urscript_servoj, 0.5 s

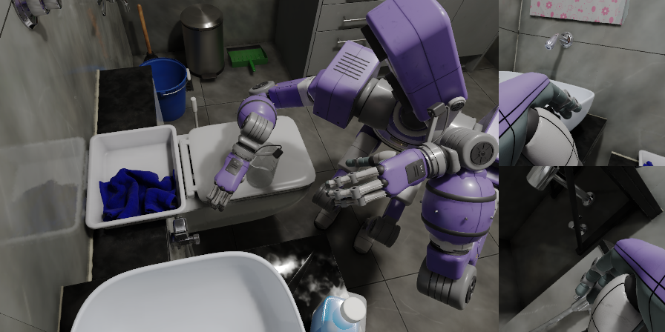R joints 32 51 19 141 38 -75 19, 502 -320 631, 25 -12 -96, 96 14 23, 45, tips 15 17 124, 21 76 125, 4 77 126, -12 77 122. L joints 114 7 -27 141 39 -107 86, 468 -62 948, 25 -78 -57, -92 0 -40, 96, tips 15 12 123, 21 -106 124, 4 -106 125, -13 -107 122. Torso joints 102. Camera 871 -15 1466, -49 -31 -81, -58 82 4
servoj([0.5530, 0.8890, 0.3338, 2.4524, 0.6707, -1.3061, 0.3245]) # right
rq_move(136) # right
set_thumb([0.015, 0.017, 0.124]) # right
set_index([0.021, 0.076, 0.125]) # right
set_middle([0.004, 0.077, 0.126]) # right
set_ring([-0.012, 0.077, 0.122]) # right
servoj([1.9867, 0.1202, -0.4748, 2.4584, 0.6764, -1.8720, 1.5025]) # left
rq_move(0) # left
set_thumb([0.015, 0.012, 0.123]) # left
set_index([0.021, -0.106, 0.124]) # left
set_middle([0.004, -0.106, 0.125]) # left
set_ring([-0.013, -0.107, 0.122]) # left
set_torso([0.102])

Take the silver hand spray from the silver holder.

servoj([1.2432, 0.8096, -0.3499, 2.3114, 0.2598, -1.7750, 0.5402]) # right
set_index([0.021, 0.077, 0.125]) # right
servoj([1.9836, 0.1213, -0.4741, 2.4589, 0.6766, -1.8696, 1.5012]) # left
